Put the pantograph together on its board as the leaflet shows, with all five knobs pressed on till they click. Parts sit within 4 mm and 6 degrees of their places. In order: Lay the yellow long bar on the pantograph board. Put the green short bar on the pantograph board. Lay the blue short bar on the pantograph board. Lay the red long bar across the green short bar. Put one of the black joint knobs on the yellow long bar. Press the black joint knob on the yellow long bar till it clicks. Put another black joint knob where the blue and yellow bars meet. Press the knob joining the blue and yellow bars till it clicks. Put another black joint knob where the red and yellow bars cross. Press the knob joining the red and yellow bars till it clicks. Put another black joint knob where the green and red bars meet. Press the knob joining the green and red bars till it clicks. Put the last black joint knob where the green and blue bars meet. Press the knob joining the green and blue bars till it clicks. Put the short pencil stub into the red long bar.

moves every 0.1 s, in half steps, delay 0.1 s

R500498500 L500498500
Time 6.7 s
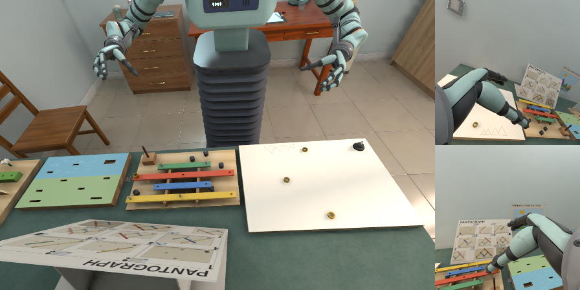C549 R425568386553552433448457426080t513490603i518589604m503590605e400572503 L564577380408530475474501597080t513510603i518411604m503411605e627574481

B498497494
B495490480
B491484465
B489481459
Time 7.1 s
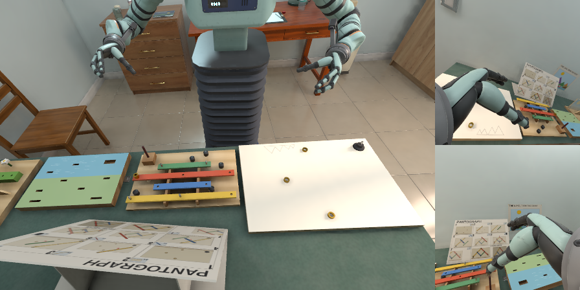C549 R420568391550553431445457428080t513490603i518589604m503590605e399572507 L559578379407530479478501598080t513510603i518411604m503411605e625574479

B491483466
B495491482
hold
hold
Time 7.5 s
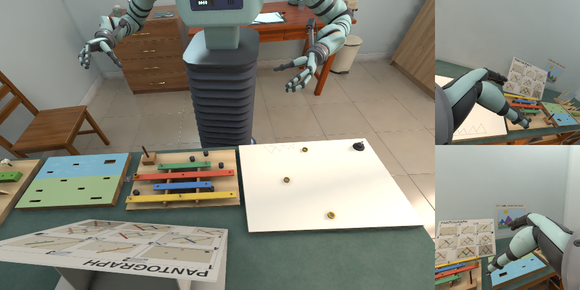C549 R405569404544551427439457433080t513490603i518589604m503590605e397572522 L543576381406531486486502599080t513510603i518411604m503411605e619574472

hold
hold
hold
hold
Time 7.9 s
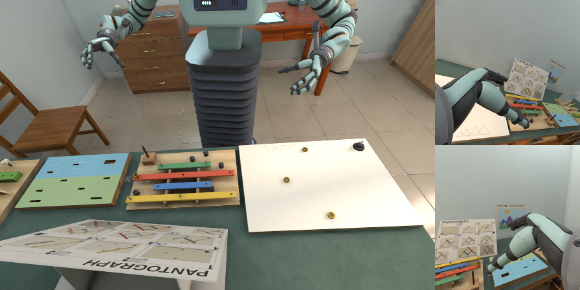C549 R409568402544552427440457433080t513490603i518589604m503590605e397572522 L546577379405530487486501599080t513510603i518411604m503411605e619574472

hold
hold
hold
R502500498 L502502498
